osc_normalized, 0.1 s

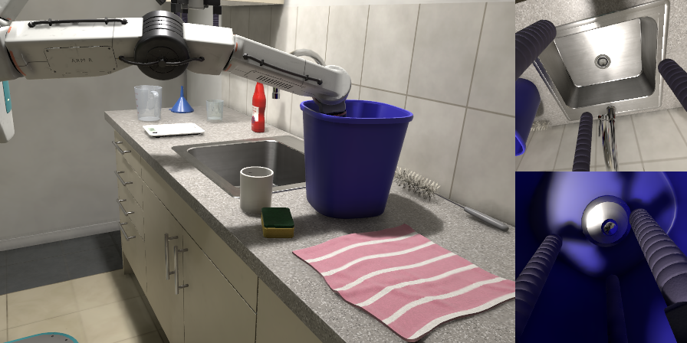R 838 -457 969, 17 -5 -98, 95 -27 18, 80. L 625 -5 1281, 0 0 -100, 0 100 0, 116. Camera 148 -1269 1342, 46 83 -32, 88 -48 4

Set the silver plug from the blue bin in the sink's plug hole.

[-0.010, 0.003, -0.011, 0.004, 0.017, 0.000, -0.38, 0.000, 0.000, 0.000, 0.000, 0.000, 0.000, -1.00]
